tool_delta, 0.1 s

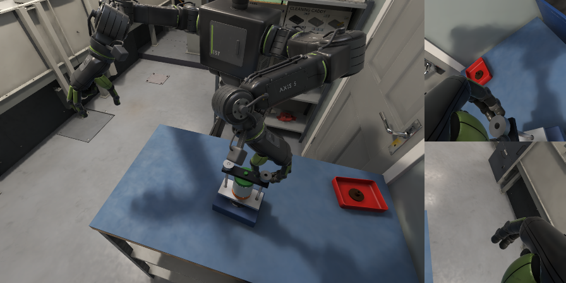R -312 369 467, 0 100 1, -85 1 -53, 75, tips 15 2 125, 24 92 126, 6 91 126, -10 40 66, -22 39 59. L 146 430 281, 1 100 1, -99 1 16, 23, tips 14 -26 124, 24 -63 125, 7 -64 126, -10 -43 56, -22 -42 51. Base. Camera 639, 2 74 67, 100 -2 0

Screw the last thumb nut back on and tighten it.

R500500500500500500499t500500500i500500500m500501500r500500500l500500500 L501500506500500500485t502490498i499506498m500504499r500500500l500500501
